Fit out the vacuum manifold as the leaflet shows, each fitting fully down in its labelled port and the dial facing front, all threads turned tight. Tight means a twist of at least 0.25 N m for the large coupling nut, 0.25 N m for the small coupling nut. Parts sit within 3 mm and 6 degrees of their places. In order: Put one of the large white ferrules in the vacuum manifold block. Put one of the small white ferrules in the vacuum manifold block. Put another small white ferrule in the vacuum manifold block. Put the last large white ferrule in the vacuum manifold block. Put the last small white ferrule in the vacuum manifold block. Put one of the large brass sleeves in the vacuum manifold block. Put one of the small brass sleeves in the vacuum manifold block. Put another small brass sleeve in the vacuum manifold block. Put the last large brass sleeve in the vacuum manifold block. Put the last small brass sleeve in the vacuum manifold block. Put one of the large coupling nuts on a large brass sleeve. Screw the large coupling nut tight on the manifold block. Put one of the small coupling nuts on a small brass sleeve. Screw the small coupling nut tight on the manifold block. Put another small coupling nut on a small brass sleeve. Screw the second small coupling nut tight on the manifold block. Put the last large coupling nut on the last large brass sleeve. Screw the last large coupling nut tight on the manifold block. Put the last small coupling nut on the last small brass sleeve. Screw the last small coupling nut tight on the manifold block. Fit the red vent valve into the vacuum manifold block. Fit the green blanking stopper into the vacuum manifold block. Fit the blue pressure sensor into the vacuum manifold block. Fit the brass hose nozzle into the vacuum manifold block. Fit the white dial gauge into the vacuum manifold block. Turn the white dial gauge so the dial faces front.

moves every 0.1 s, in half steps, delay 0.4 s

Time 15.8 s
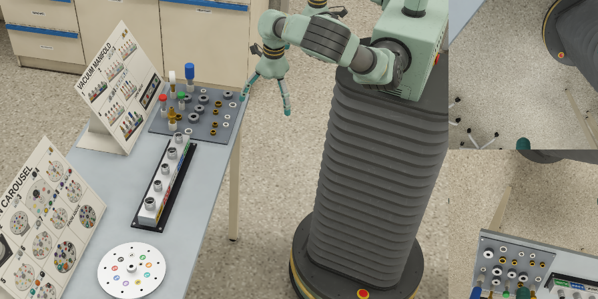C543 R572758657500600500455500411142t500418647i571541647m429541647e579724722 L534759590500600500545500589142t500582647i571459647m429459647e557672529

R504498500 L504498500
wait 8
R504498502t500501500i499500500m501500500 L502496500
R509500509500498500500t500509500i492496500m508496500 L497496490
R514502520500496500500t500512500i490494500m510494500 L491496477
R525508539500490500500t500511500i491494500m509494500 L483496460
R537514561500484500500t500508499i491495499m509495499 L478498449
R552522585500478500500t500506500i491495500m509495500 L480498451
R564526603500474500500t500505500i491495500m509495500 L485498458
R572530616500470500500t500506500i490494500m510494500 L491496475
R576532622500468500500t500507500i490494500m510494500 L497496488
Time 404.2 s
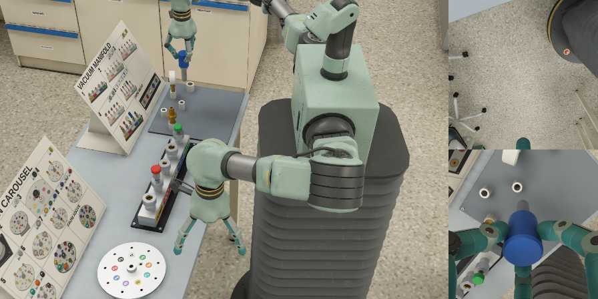C543 R465777669500600500600500493030t500476646i520512646m480511646e533725689 L492758460500600500501500600142t500582647i571459647m429459647e547676422

R492498348498456500500
R490498350500456500500
R490498350500458500500e405490424
R490500350500458500500
R492506354498458500500
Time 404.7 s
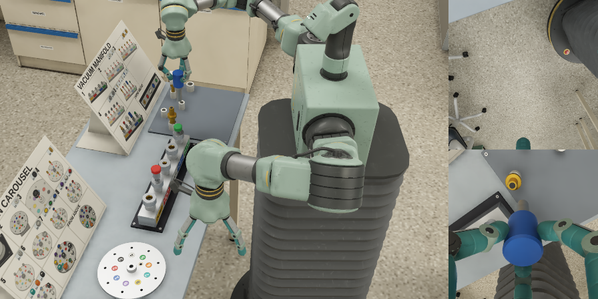C543 R462776639500600501597500523030t500476646i520512646m480511646e518724682 L492758460500600500501500600142t500582647i571459647m429459647e547676422

R493512360498460500500
R494524386498466500500
R496532415500474502500
R498540451500484502500
R501542476
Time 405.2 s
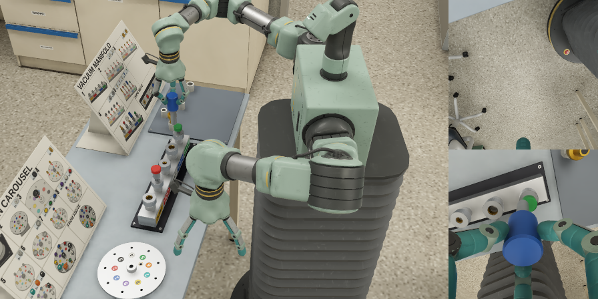C543 R459777607500600501585499552030t500476646i520512646m480511646e499723667 L492758460500600500501500600142t500582647i571459647m429459647e547676422

R503530494498496500500
hold
hold
hold
R502498500
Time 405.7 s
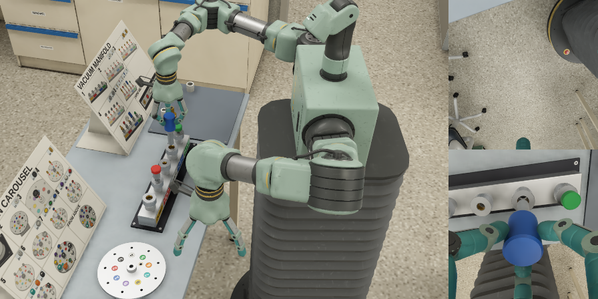C543 R458784593500600501577500564030t500476646i520512646m480511646e490726656 L492758459500600500501500600142t500582647i571459647m429459647e547676422

hold
hold
hold
R504496502
hold
R503496504
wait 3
R502498500
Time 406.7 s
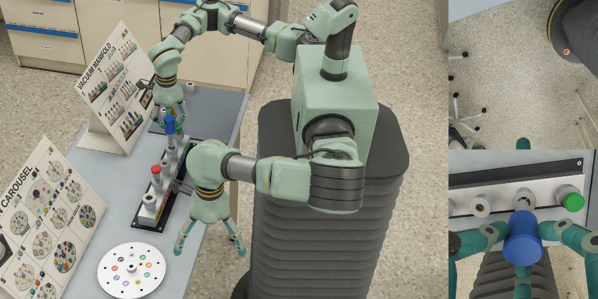C543 R458786593500600500576500565030t500476646i520512646m480511646e490728656 L492758460500600500501500600142t500582647i571459647m429459647e547676422

R502502502
R502506502
R502510502t500509497i486493494m514493494
R502510502
R502510502
R504510500
R504510500
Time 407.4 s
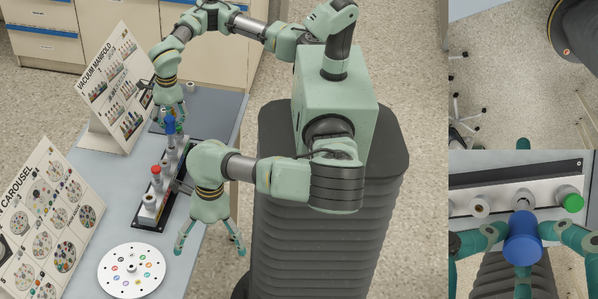C543 R458786593500600500576500565030t500476646i520512646m480511646e490728656 L492758460500600500501500600142t500582647i571459647m429459647e547676422

R504512500t500508497i487494494m513494494
R502512502
R502512502t500507497i488494495m512494494
R502510502
R502510500
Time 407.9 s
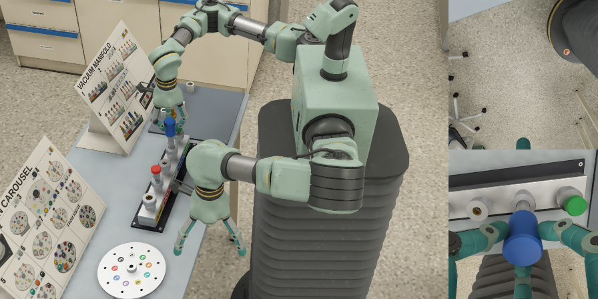C543 R458789593500600500576500565030t500476646i520512646m480511646e490730656 L492758460500600500501500600142t500582647i571459647m429459647e547676422

R502510500t500508497
R504512500i487494494m513494494
R504512502t500509497
R504510502
R502510502
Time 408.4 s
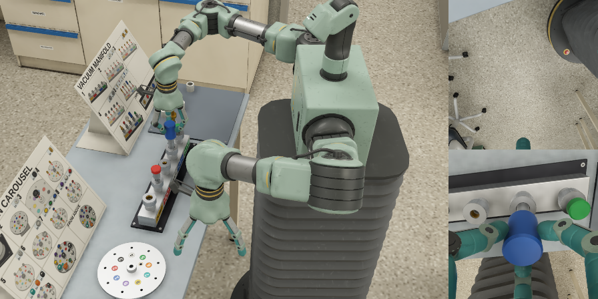C543 R458792593500600500576500565030t500476646i520512646m480511646e490731656 L492758460500600500501500600142t500582647i571459647m429459647e547676422

R502510500t500508497
R502512500
R504512500m512494495
R504512500
R502510502
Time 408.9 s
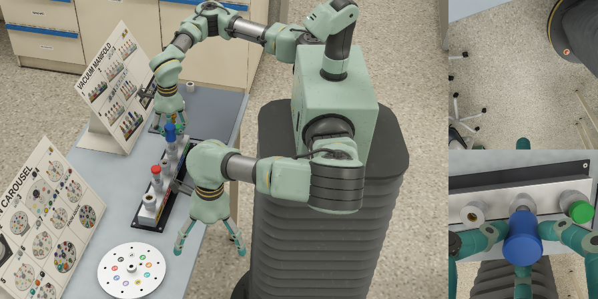C543 R458795593500600500576500565030t500476646i520512646m480511646e490733656 L492758460500600500501500600142t500582647i571459647m429459647e547676422

R502510502t500507497i488495495
R502510502m511494495
hold
Ri488494495m512494495
R502496502t500508497i487493494m513493494
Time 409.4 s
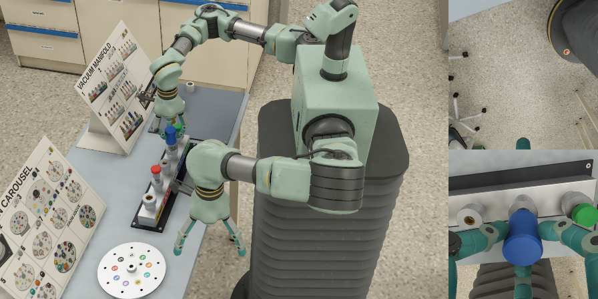C543 R458797593500600500576500565030t500476646i520512646m480511646e490735656 L492758460500600500501500600142t500582647i571459647m429459647e547676422

hold
hold
Rm513494494
hold
hold
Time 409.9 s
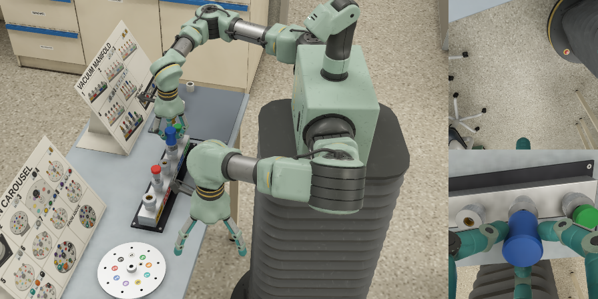C543 R458798593500600500576500565030t500476646i520512646m480511646e490735656 L492758459500600500501500600142t500582647i571459647m429459647e547676422

R504498500t500505498i493496497m508496497
Rt500501500i499500500m501500500
Rt500499500i501501500m499501500
Rt500497500i502501500m498501500
Rt500497500i502501500m498501500
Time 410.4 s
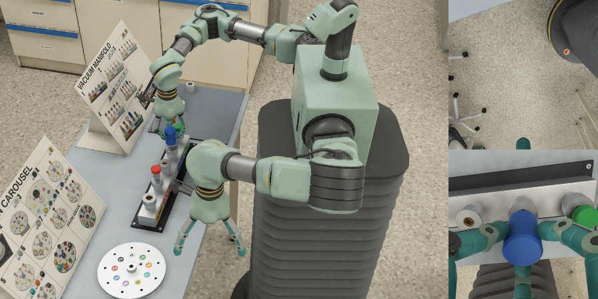C543 R458798593500600500576500565030t500476646i520512646m480511646e490735656 L492758460500600500501500600142t500582647i571459647m429459647e547676422

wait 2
R502498502i501501500m498501500
Rt500499500i502501500m498502500
Rt500498500m498502500
R502490502m498501500
R502476500
R502458502t500501500i499499500m502499500
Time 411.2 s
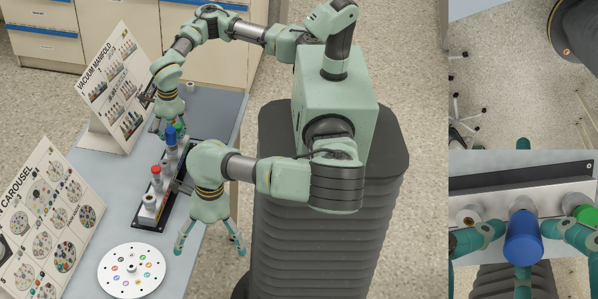C543 R458798593500600500576500565039t500472646i524514646m476514646e490735656 L492758460500600500501500600142t500582647i571459647m429459647e547676422

R501442504500502500500t500505499i494496498m507496498
R502440516500506500500t500501500i499499500m501499500
R501452542500514500500t500499501i501501501m498501501
R497468572500522500500
R496480602500532500500
R493490622500538500500
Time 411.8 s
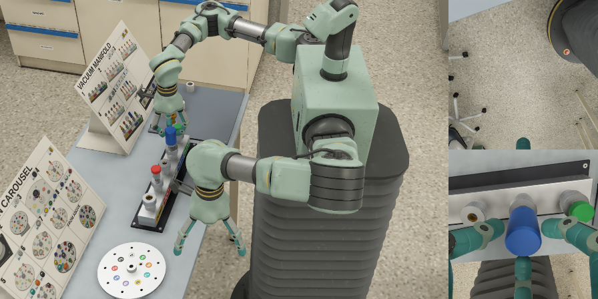C543 R458793593500600500576500565038t500472646i523513646m477513646e490732656 L492758460500600500501500600142t500582647i571459647m429459647e547676422

R492494632500542500500i501500500
R491502636500542500500
R492508634500542500500
R495520624500540500500
R495532608502536500500
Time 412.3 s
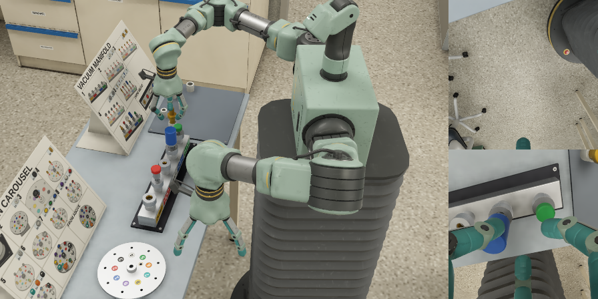C543 R457787605500600500584500554041t500471647i524514647m475514647e497728665 L492758459500600500501500600142t500582647i571459647m429459647e547676422

R497546586502532500500
R499560560502526500500
R500566536500522500500
R500560518
R501544508
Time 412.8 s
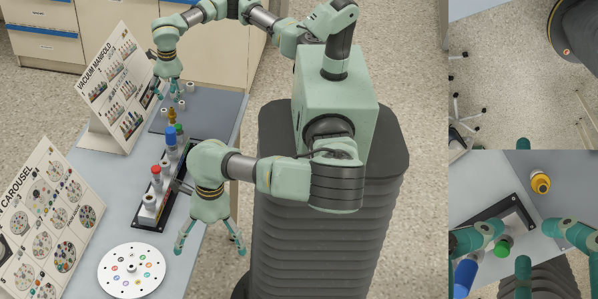C543 R455789630500600499596500529041t500471647i525514647m475514647e510730677 L492758460500600500501500600142t500582647i571459647m429459647e547676422

R504526502
hold
hold
hold
hold
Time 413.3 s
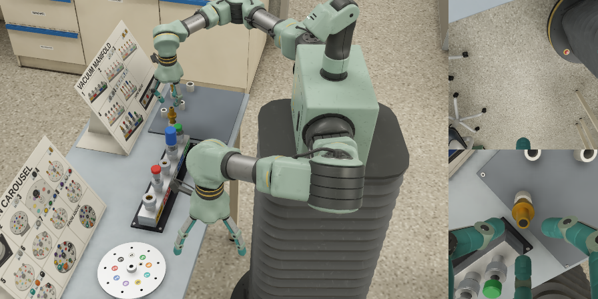C543 R455801640501600500599499513041t500471647i525514647m475514647e514735679 L492758460500600500501500600142t500582647i571459647m429459647e547676422

R500514500
R500530500
R500542498
R502544498
R502542498502500502500
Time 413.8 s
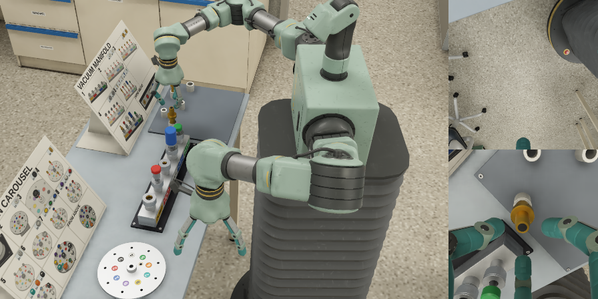C543 R455803641500600500599500513041t500471647i525514647m475514647e514736679 L492758460500600500501500600142t500582647i571459647m429459647e547676422

R504540500
R502534500
R502530500t500505500i496498500m504498500
R502522500m505497500
R502516500t500506500i496498500m505497500
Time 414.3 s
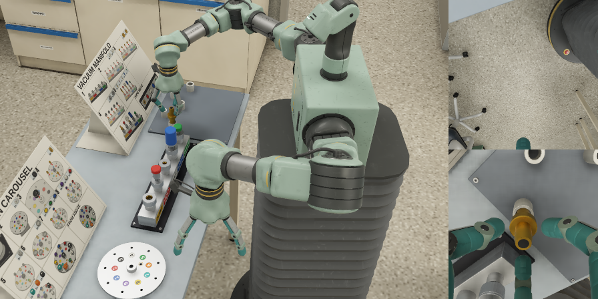C543 R455811640500600500599500513041t500471647i525514647m475514647e513740678 L492758460500600500501500600142t500582647i571459647m429459647e547676422

R502508500t500502499i497499499m503498499
Rt500508497i490494496m510494496
R502500500t500510496i488493495m512493494
Rt500508497i491494496m510494495
hold
